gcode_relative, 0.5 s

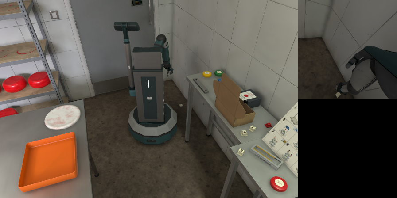R 463 -187 462, 3 16 -99, 77 -63 -8, 30, tips 15 15 124, 15 78 125, 6 44 74. Base. Camera -1762 -193 1896, 77 10 -63, 8 -100 -6

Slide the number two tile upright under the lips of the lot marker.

G91 G1 X-20.5 Y-60.0 Z-99.4 A0.4 B-2.5 C-10.1 S30.4
